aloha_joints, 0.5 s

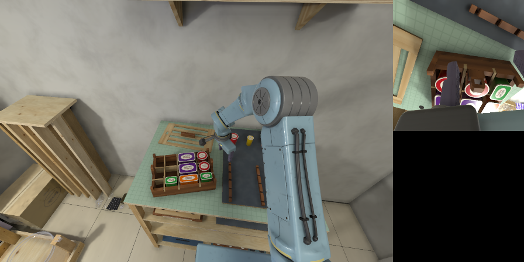R joints -11 39 10 102 -30 44 76, 568 149 132, 8 -6 -100, -81 -59 -3, 64. Torso joints 547. Camera 22 196 740, 73 10 -68, 13 -99 0
[-0.190, 0.687, 0.182, 1.778, -0.528, 0.765, 1.332, 0.89, 0.547]

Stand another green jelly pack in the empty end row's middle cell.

[0.021, 0.803, 0.236, 1.572, -0.643, 0.806, 0.952, 0.89, 0.546]
